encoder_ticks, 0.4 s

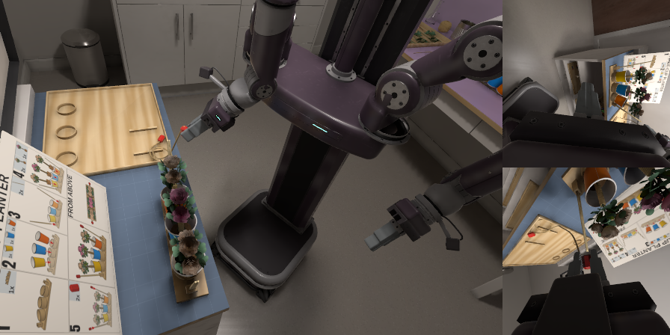R joints -33 26 23 138 68 -47 -151, 360 -174 244, 53 -46 -71, 80 55 24, 18. L joints 78 32 38 124 91 44 50, 246 327 180, 64 -31 -70, 45 -59 67, 0. Torso joints 770. Base. Camera 729 242 762, -58 -34 -75, -64 76 15
1675,2338,2308,3618,2818,1514,327,18,2938,2412,2484,3461,3079,2543,2615,0,770,0,0,2048

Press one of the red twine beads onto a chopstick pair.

1751,2346,2310,3604,2753,1512,301,0,2938,2412,2484,3461,3080,2543,2615,0,770,0,0,2048
